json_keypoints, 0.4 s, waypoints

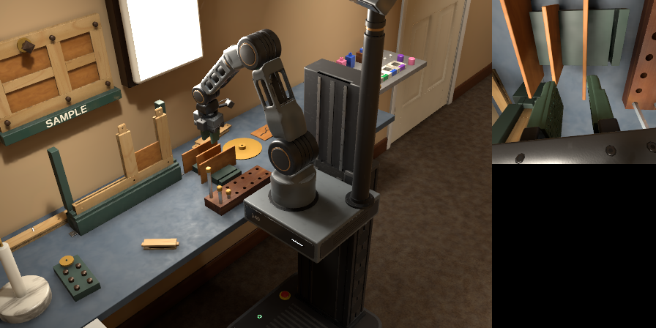R 46 -405 992, -7 -8 -99, -16 98 -7, 30. Base. Camera 1063 882 1964, -56 -61 -56, -71 70 -5
{"arm": {"points": [54.1, -394.9, 1110.9, 49.9, -428.9, 993.3, 41.9, -380.2, 989.9]}, "base": [0.0, 0.0, 0.000]}

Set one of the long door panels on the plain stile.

{"arm": {"points": [10.2, -395.0, 1100.5, 9.6, -420.0, 980.6, 9.0, -370.4, 980.5]}, "base": [0.1, 0.0, 0.000]}
